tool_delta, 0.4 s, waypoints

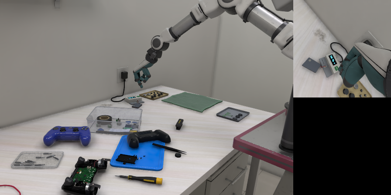R -12 338 1276, 13 99 -5, -92 14 36, 0, tips 21 44 80, 17 48 124, 6 44 74, -10 40 66. Camera 427, 1 30 95, 100 -4 0

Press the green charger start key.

R506475478500500500500t501500500i500499500m500500500r500500500
